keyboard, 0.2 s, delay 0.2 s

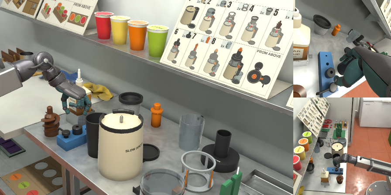R -238 582 1124, 1 100 1, 100 -1 8, 51, tips 15 15 122, 24 80 123, 6 80 123, -8 31 78, -18 32 70. Base. Camera 711, 2 41 91, 100 -6 0

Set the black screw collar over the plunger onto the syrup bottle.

> f9 e1 x1
